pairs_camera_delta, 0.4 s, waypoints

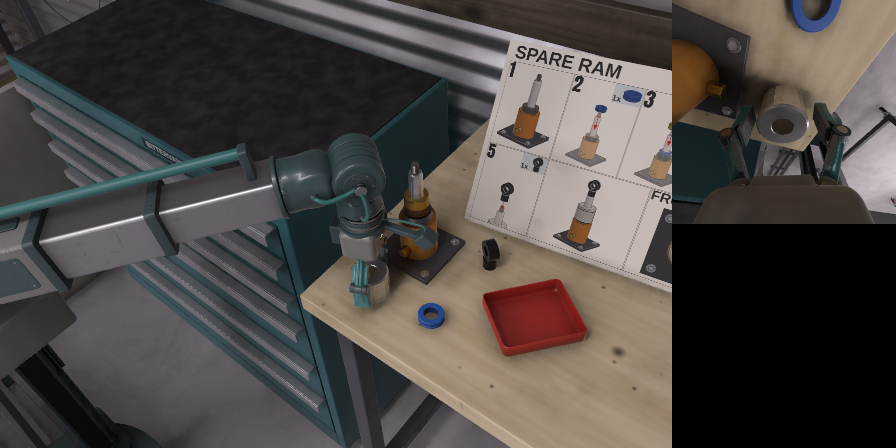R 55 88 955, 13 70 70, -32 70 -64, 74. Base. Camera 1646, -13 -70 -70

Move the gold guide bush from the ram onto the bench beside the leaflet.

position x=-12 y=-62 z=-61 | base forward=+0 left=+0 turn_left=+0.0
